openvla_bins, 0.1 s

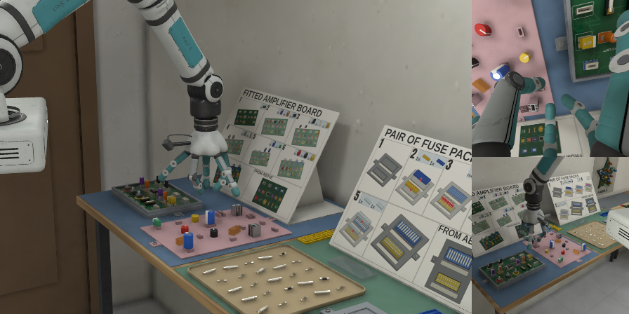R -74 75 1880, 0 96 27, 55 -22 81, 35, tips 0 -26 146, 113 -37 129, 15 20 146, -15 20 146, -113 -37 129. Base. Camera 650, 0 -96 -27

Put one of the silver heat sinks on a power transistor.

133 129 127 128 137 131 57 128 128 128 128 128 128 128 128 128 128 128 128 128 128 128 128 128 128
